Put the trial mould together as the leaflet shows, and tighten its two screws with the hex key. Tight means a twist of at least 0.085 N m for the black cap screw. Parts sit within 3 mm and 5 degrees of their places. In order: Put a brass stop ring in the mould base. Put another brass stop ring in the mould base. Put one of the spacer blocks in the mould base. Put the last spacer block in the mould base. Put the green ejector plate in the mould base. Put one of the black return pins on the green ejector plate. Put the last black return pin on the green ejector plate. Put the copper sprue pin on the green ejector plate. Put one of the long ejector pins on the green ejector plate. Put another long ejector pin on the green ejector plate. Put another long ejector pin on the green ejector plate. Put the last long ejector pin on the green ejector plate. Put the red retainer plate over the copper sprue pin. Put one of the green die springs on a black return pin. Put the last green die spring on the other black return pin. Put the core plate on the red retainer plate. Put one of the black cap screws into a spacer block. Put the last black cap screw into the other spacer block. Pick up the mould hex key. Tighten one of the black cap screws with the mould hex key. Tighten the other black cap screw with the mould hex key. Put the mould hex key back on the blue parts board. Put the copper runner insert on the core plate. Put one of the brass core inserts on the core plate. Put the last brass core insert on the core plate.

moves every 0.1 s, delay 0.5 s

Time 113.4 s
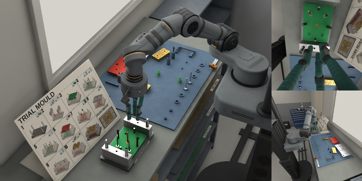C543 R496804546499600500407499464023e543715580

R536502543501499498500
R536502543500498499500
R535502543
R536502542501499499500
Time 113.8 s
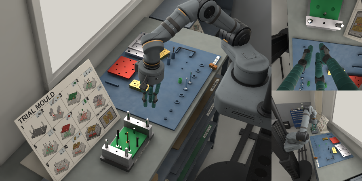C543 R512804565499600499407499462023e560708594

R536502542
R535502542501499499500
R533503541500498499500
R531505538e525496513
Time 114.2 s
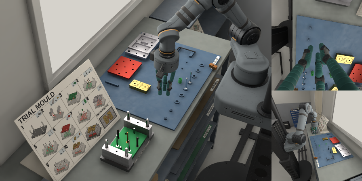C543 R528805584499600500409499460023e575700605

R522509527
R512511514
R504508505501500499500
hold
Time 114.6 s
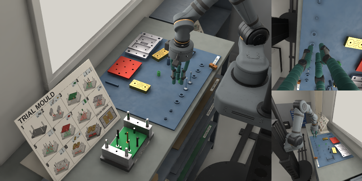C543 R544806603499600500409499458023e590695614

R500500500
hold
hold
R500504500
